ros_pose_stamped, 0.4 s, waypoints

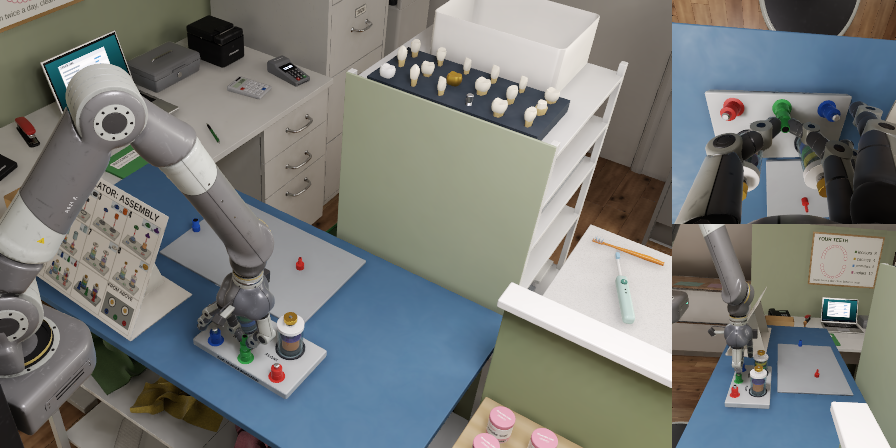R 404 -249 88, 2 7 -100, 15 99 7, 5, tips 0 -15 175, 30 94 177, 0 13 178, -30 94 176. Base. Camera -502 -842 1274, 71 31 -63, 44 -90 4
pose: {position: {x: 0.4036, y: -0.2491, z: 0.0884}, orientation: {x: 0.074, y: 0.997, z: 0.037, w: 0.006}}
gripper: {position: 0.0045}
thumb: {thumb_x: 0.0000, thumb_y: -0.0149, thumb_z: 0.1754}
index: {index_x: 0.0303, index_y: 0.0942, index_z: 0.1767}
middle: {middle_x: 0.0000, middle_y: 0.0129, middle_z: 0.1776}
ring: {ring_x: -0.0303, ring_y: 0.0943, ring_z: 0.1765}
base: {forward: 0.0000, left: 0.0000, turn_left: 0.000}

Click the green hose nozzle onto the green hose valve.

pose: {position: {x: 0.4036, y: -0.2491, z: 0.0764}, orientation: {x: 0.074, y: 0.997, z: 0.036, w: 0.006}}
gripper: {position: 0.0000}
thumb: {thumb_x: 0.0000, thumb_y: 0.0005, thumb_z: 0.1686}
index: {index_x: 0.0303, index_y: 0.0941, index_z: 0.1766}
middle: {middle_x: 0.0000, middle_y: -0.0104, middle_z: 0.1663}
ring: {ring_x: -0.0303, ring_y: 0.0954, ring_z: 0.1757}
base: {forward: 0.0000, left: -0.0001, turn_left: 0.000}
